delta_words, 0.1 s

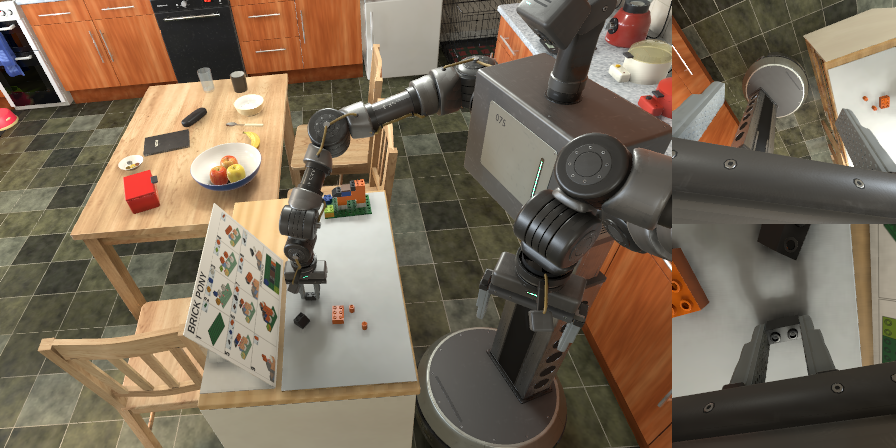R -158 1044 799, 0 100 0, -100 0 4, 30. L 233 616 393, 0 100 0, -86 0 52, 110. Base. Camera 1078, -6 69 72, 100 8 0

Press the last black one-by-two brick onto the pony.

R right 7 up 26 away 19 cw 5 close 29 L right 0 B500500500
